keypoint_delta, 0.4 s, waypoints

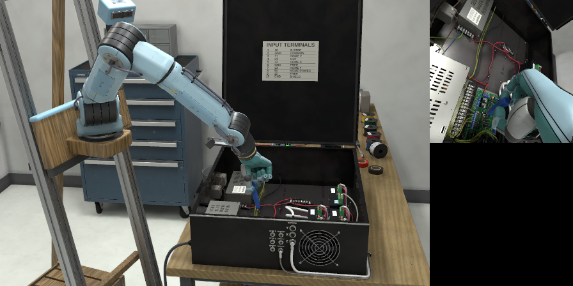R 99 707 1533, 9 97 -21, 45 15 88, 3, tips 17 33 106, 18 58 107, 6 44 67, -10 42 60, -22 41 55. Camera 1633, -1 34 94, 100 3 0

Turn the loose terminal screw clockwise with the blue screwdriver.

R501505502503500504499499496t500501500i500497499m500500500r500500499l501500500
